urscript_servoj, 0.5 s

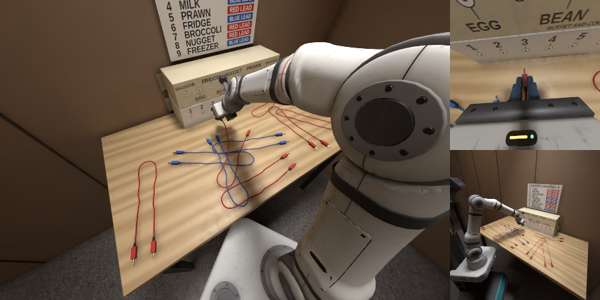R joints -45 12 110 20 25 -28, 449 427 69, 30 49 -82, 84 -54 -1, 11. Torso joints 286. Base. Head 26 52. Camera -9 183 491, 56 27 -78, 43 -90 0
servoj([-0.7777, 0.2104, 1.9281, 0.3408, 0.4301, -0.4923])
rq_move(230)
set_torso([0.286])
set_base([0.000, 0.000, 0.0000])
set_head([0.4499, 0.9018])

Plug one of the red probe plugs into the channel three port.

servoj([-0.7821, 0.2720, 1.8409, 0.3169, 0.4460, -0.4664])
rq_move(255)
set_base([0.000, 0.000, -0.0001])
set_head([0.4489, 0.9017])
